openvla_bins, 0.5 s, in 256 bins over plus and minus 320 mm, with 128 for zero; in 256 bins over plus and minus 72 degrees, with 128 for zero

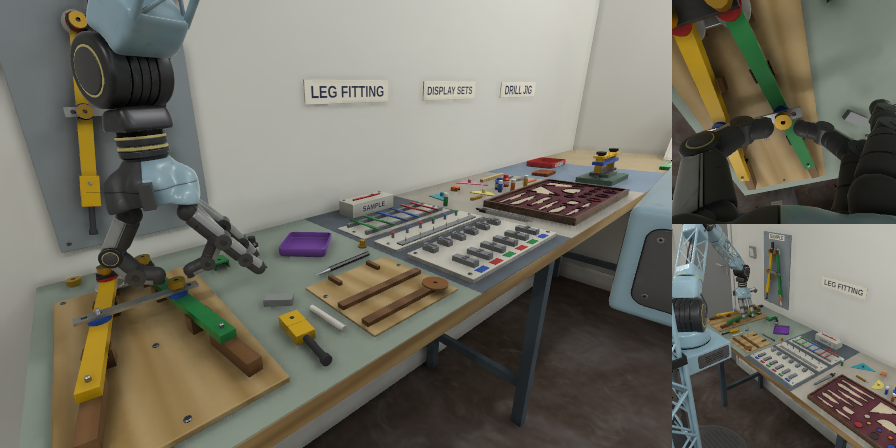R -234 79 508, 7 94 33, 94 -18 30, 23, tips 0 -25 157, 30 114 166, 0 22 159, -30 116 164. Camera 297, -4 -95 -33

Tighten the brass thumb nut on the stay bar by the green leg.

128 128 128 125 37 97 43 128 128 128 128 131 125 128 128 128 128 130 126
